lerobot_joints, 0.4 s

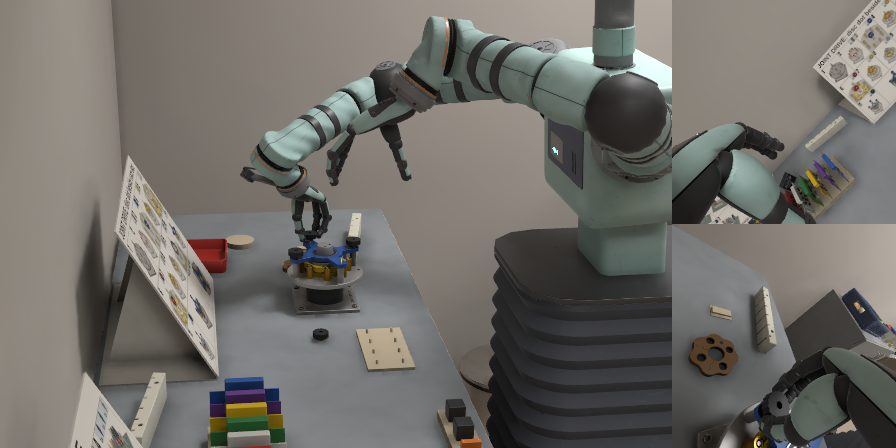R joints 72 49 -80 73 140 -140 -127, 472 -313 118, 0 0 -100, -77 -64 0, 22, tips 12 22 104, 18 56 105, 3 56 105. L joints 100 88 -70 126 110 -91 91, 437 240 405, 0 0 -100, -100 0 0, 81, tips 13 10 103, 18 -89 104, 3 -90 105. Torso joints 306. Base. Camera 646 1688 859, -11 -94 -34, -99 11 0
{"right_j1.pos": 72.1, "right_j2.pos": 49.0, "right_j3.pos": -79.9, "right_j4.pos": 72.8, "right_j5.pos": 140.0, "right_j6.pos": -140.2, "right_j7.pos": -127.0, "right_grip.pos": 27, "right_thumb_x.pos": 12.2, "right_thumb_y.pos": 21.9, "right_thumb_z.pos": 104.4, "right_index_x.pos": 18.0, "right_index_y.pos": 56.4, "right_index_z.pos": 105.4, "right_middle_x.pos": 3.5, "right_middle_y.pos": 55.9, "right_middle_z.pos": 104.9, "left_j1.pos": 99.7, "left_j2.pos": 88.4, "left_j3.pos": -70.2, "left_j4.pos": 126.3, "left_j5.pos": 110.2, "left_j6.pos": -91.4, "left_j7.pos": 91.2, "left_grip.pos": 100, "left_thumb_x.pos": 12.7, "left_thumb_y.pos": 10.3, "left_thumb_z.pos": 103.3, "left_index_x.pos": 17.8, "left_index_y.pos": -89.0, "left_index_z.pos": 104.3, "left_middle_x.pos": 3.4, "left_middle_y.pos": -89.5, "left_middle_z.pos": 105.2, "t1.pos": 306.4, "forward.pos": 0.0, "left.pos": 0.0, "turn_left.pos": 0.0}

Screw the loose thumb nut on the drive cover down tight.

{"right_j1.pos": 73.8, "right_j2.pos": 49.3, "right_j3.pos": -83.7, "right_j4.pos": 58.2, "right_j5.pos": 157.6, "right_j6.pos": -129.8, "right_j7.pos": -106.5, "right_grip.pos": 6, "right_thumb_x.pos": 15.3, "right_thumb_y.pos": 45.8, "right_thumb_z.pos": 95.5, "right_index_x.pos": 16.7, "right_index_y.pos": 37.7, "right_index_z.pos": 98.8, "right_middle_x.pos": 3.8, "right_middle_y.pos": 48.0, "right_middle_z.pos": 102.1, "left_j1.pos": 99.7, "left_j2.pos": 88.5, "left_j3.pos": -70.2, "left_j4.pos": 126.3, "left_j5.pos": 110.2, "left_j6.pos": -91.3, "left_j7.pos": 91.2, "left_grip.pos": 100, "left_thumb_x.pos": 12.7, "left_thumb_y.pos": 10.3, "left_thumb_z.pos": 103.3, "left_index_x.pos": 17.8, "left_index_y.pos": -89.0, "left_index_z.pos": 104.3, "left_middle_x.pos": 3.4, "left_middle_y.pos": -89.5, "left_middle_z.pos": 105.2, "t1.pos": 306.4, "forward.pos": -0.1, "left.pos": -0.1, "turn_left.pos": 0.0}
